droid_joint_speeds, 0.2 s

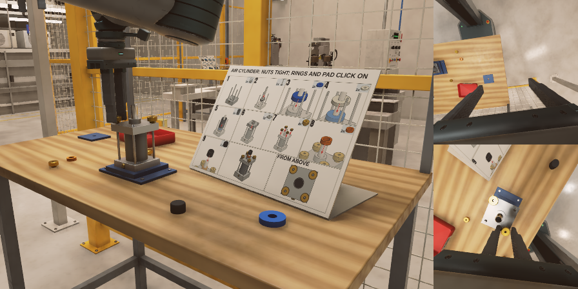R joints 67 46 -76 130 -104 98 155, 454 -198 987, -1 0 -100, -96 -28 0, 30. L joints 105 56 -75 98 -77 115 -134, 563 383 1297, 0 0 -100, 0 100 0, 128. Torso joints 814. Base. Camera -100 -953 1140, 76 60 -24, 62 -79 -1

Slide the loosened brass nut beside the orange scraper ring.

[0.03, 0.01, -0.04, 0.00, 0.01, -0.02, -0.47, 0.77, 0.00, 0.00, 0.00, 0.00, 0.00, 0.00, 0.00, 0.00, 0.000, 0.000, 0.000, 0.00]
